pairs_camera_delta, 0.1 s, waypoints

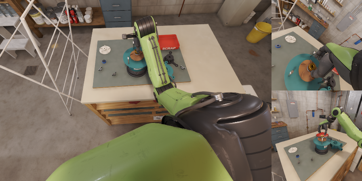R 9 -253 663, 0 42 91, -10 -90 42, 49, tips 15 15 124, 23 79 125, 6 80 125, -10 40 66. Base. Head -24 63. Camera 695, 0 -45 -89

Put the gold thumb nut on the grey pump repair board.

position x=+0 y=+3 z=+7 rotation rx=+0.2 ry=+0.1 rz=+0.0 grip=-8 thumb thumb_x=+0 thumb_y=+4 thumb_z=+0 index index_x=+0 index_y=-4 index_z=+0 middle middle_x=+0 middle_y=-4 middle_z=+0 ring ring_x=+0 ring_y=+0 ring_z=-1 | base forward=+0 left=+0 turn_left=+0.0 | head pan=+0.5 tilt=-0.2
